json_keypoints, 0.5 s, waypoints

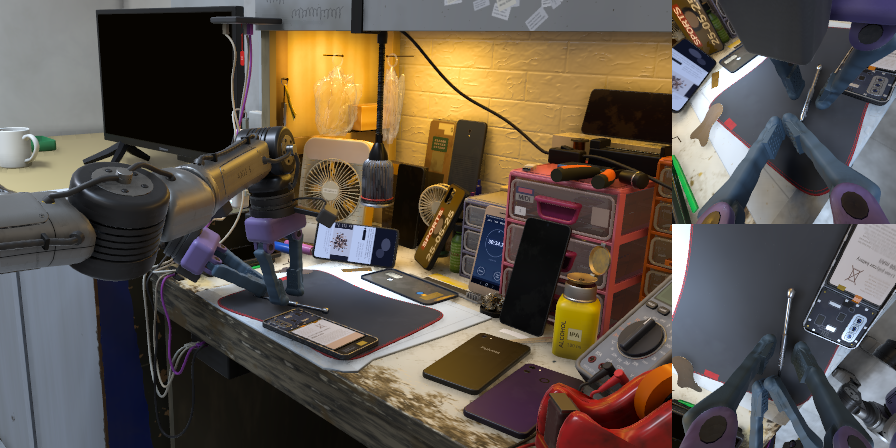R 686 -103 27, 11 -8 -99, -96 -25 -9, 21. L 679 -46 20, 66 -53 -53, -62 -78 0, 0. Camera 111 -881 386, 63 73 -26, 76 -65 2
{"right": {"points": [672.7, -93.4, 145.3, 706.2, -98.1, 28.4, 666.7, -108.5, 24.7]}, "left": {"points": [599.4, 17.2, 83.8, 672.8, -54.0, 20.2, 685.2, -38.3, 20.1]}}

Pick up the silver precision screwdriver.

{"right": {"points": [662.4, -97.7, 154.1, 704.6, -99.0, 39.9, 665.8, -110.4, 33.1]}, "left": {"points": [596.7, 17.3, 93.7, 670.0, -54.1, 30.2, 682.4, -38.5, 30.1]}}
